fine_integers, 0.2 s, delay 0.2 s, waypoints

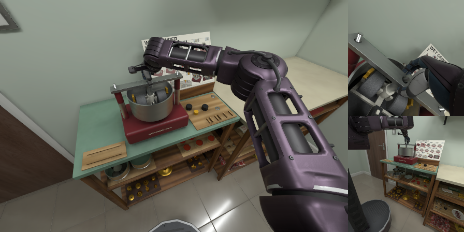R 644 28 1086, 15 5 -99, 95 27 16, 36, tips 12 15 104, 20 64 106, 5 63 106, -8 36 47, -18 35 43. Base. Head -8 46. Camera 132 -13 1394, 69 -9 -72, -14 -99 0
64375,2835,108629,18382,24265,2011,3598,1197,1481,10448,2012,6364,10557,522,6315,10586,-843,3604,4709,-1831,3511,4250,0,0,0,-1381,8026

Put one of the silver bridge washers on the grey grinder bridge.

64336,2849,112089,18385,24255,2029,4411,1288,1133,10454,2009,6732,10559,516,6795,10489,-835,3541,5230,-1847,3378,4666,-56,57,3,-1447,8026
